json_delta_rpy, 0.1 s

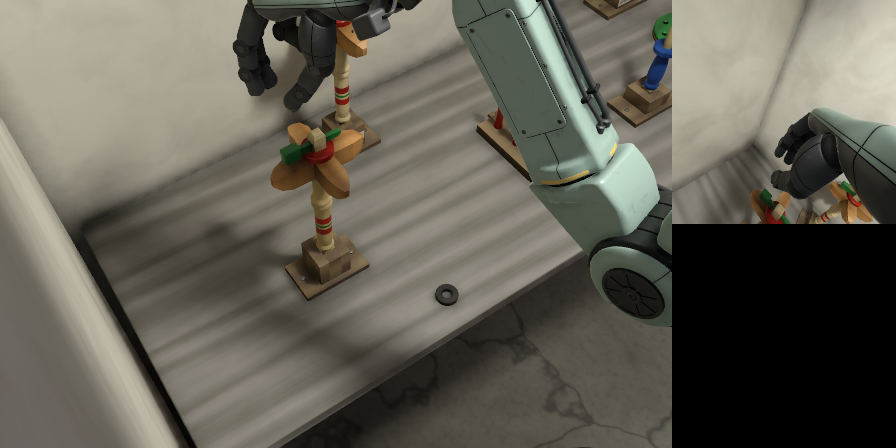R 570 209 397, 7 27 -96, 92 34 17, 20, tips 19 36 148, 31 76 150, 8 76 150, -13 49 79. Camera 52 462 925, 51 -31 -81, -56 -83 -4

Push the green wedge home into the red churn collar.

{"done": true}
